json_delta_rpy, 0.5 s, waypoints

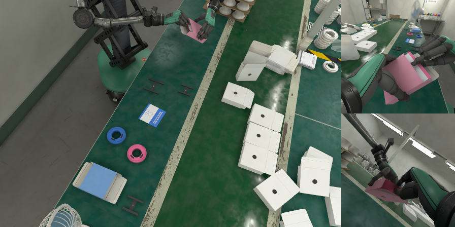R 520 75 165, 63 52 -58, 41 41 82, 0, tips 15 40 124, 16 54 125, 7 45 63, -10 43 56, -22 42 51. L 554 116 126, -36 -56 -75, -78 62 -9, 96, tips 15 17 121, 21 -113 121, 4 -108 125, -13 -108 121, -28 -106 101. Base. Camera 1146 -831 1039, -30 41 -86, 74 67 6

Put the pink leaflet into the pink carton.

{"right": {"position": {"x": -0.6, "y": 0.1, "z": -0.6}, "grip": 0.06, "thumb": {"thumb_x": -0.1, "thumb_y": -8.1, "thumb_z": -0.1}, "index": {"index_x": -1.0, "index_y": 6.4, "index_z": 0.0}, "middle": {"middle_x": 0.0, "middle_y": -1.0, "middle_z": 5.4}, "ring": {"ring_x": 0.0, "ring_y": -2.0, "ring_z": 4.0}, "little": {"little_x": -0.1, "little_y": -1.2, "little_z": 4.2}}, "left": {"position": {"x": -0.2, "y": -0.2, "z": -0.4}, "rotation": {"roll": 0.1, "pitch": 0.1, "yaw": 0.0}, "thumb": {"thumb_x": -0.4, "thumb_y": -10.4, "thumb_z": 3.1}, "index": {"index_x": 0.0, "index_y": 10.2, "index_z": 3.7}, "middle": {"middle_x": 0.5, "middle_y": 4.1, "middle_z": 0.8}, "ring": {"ring_x": 0.7, "ring_y": 1.7, "ring_z": 0.3}, "little": {"little_x": 0.1, "little_y": -0.3, "little_z": 0.5}}, "base": {"forward": 0.1, "left": -0.2, "turn_left": 0.0}}
